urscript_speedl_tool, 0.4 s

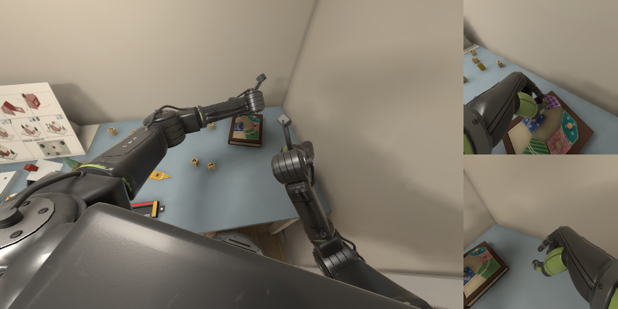R 191 446 323, -16 79 59, 97 1 26, 12, tips 15 28 124, 15 66 126, 6 44 75, -10 40 66, -21 40 59. L 35 509 588, 24 87 44, 88 -1 -47, 0, tips 17 -36 124, 16 -57 125, 7 -45 63, -10 -43 56, -22 -42 51. Base. Camera 608, 0 83 56, 100 0 0

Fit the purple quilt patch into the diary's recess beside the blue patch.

speedl(in_tool([-0.001, 0.002, -0.001, 0.00, 0.00, 0.00]), a=5) # right
rq_move(224) # right
set_thumb([0.000, 0.000, 0.000]) # right
set_index([0.000, 0.000, 0.000]) # right
set_middle([0.000, 0.000, 0.000]) # right
set_ring([0.000, 0.000, 0.000]) # right
set_little([0.000, 0.000, 0.000]) # right
speedl(in_tool([0.015, 0.017, 0.068, 0.25, -0.01, -0.44]), a=5) # left
rq_move(255) # left
set_thumb([0.000, 0.000, 0.000]) # left
set_index([0.000, 0.000, 0.000]) # left
set_middle([0.000, 0.000, 0.000]) # left
set_ring([0.000, 0.000, 0.000]) # left
set_little([0.000, 0.000, 0.000]) # left
set_base([0.000, 0.000, 0.000])
